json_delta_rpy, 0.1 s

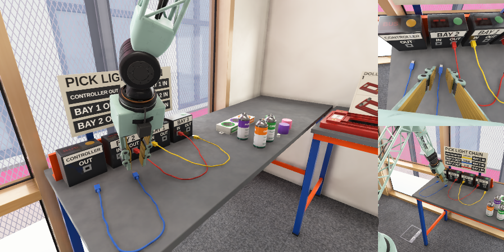R 1013 210 80, 41 -10 -91, -23 -97 0, 35. Camera 485 485 410, 66 -66 -35, -71 -71 -2

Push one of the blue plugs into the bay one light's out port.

{"arm": {"position": {"x": 1.3, "y": -0.3, "z": -2.9}, "grip": 0.16}}
